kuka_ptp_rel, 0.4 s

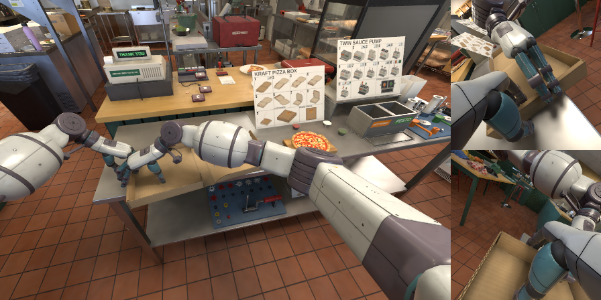R joints 82 17 -74 80 95 -52 -45, 693 207 35, -1 23 -97, -5 97 23, 119, tips 21 -14 152, 30 125 155, 6 128 155. L joints 75 44 -54 73 98 -77 -70, 771 278 27, 1 0 -100, -4 100 0, 27, tips 22 -37 153, 30 -86 154, 6 -84 155. Torso joints 498. Base. Head -11 42. Camera 184 -16 612, 72 -15 -67, -20 -98 0

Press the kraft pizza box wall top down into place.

R: PTP_REL {A1 -3.82, A2 0.87, A3 4.69, A4 0.38, A5 5.08, A6 1.71, A7 -6.41}
R: SET_index({index_x 0.5, index_y 4.3, index_z -1.1})
R: SET_middle({middle_x 0.0, middle_y 1.2, middle_z -0.3})
L: PTP_REL {A1 -0.12, A2 0.08, A3 0.02, A4 0.11, A5 0.03, A6 0.07, A7 -0.01}
L: GRIP(24.1)
L: SET_index({index_x 0.2, index_y 2.6, index_z 0.6})
L: SET_middle({middle_x 0.0, middle_y 1.2, middle_z 0.2})
